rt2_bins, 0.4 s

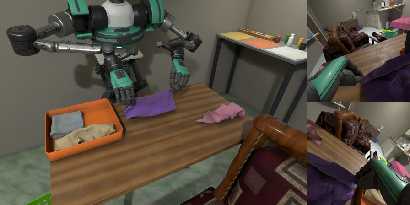R 527 -124 109, 13 10 -99, 99 0 13, 0, tips 15 39 125, 21 50 126, 3 49 126, -13 47 122, -28 49 109. L 520 83 111, 10 -38 -92, -99 0 -10, 0, tips 14 -40 126, 21 -48 125, 4 -49 127, -13 -47 122, -28 -49 109. Base. Camera 1140 -333 541, -73 38 -56, 46 89 1

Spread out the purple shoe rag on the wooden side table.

0 101 128 115 128 111 128 255 128 128 128 128 128 128 128 128 128 128 128 128 128 128 128 101 127 113 127 111 128 254 128 128 128 128 128 128 128 128 128 128 128 128 128 128 128 128 128 128
